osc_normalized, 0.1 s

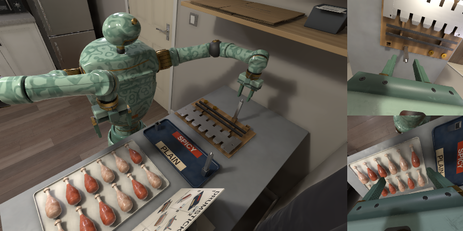R 405 -170 237, 0 0 -100, 0 100 0, 110. L 514 496 211, 1 0 -100, -99 -12 -1, 45. Base. Camera 905 -268 754, -58 44 -68, 56 82 6

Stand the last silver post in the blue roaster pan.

[0.000, 0.000, 0.000, 0.000, 0.000, 0.000, -1.00, -0.011, 0.026, 0.002, 0.000, 0.000, 0.000, 0.19, 0.000, 0.000, 0.000]
